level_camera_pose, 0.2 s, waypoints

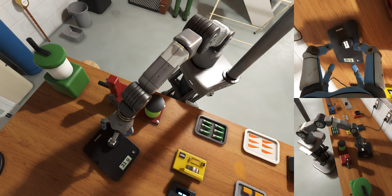R -97 567 120, -38 90 -23, 91 32 -25, 70, tips 0 -42 123, 41 0 123, 0 42 123, -41 0 123. Camera 721, 5 90 42, 100 -5 0
R476642280462590477591532475070t500500500i500500500m500500500r500500500

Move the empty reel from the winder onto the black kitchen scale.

R476641280463590477592532475070t500499500r499500500
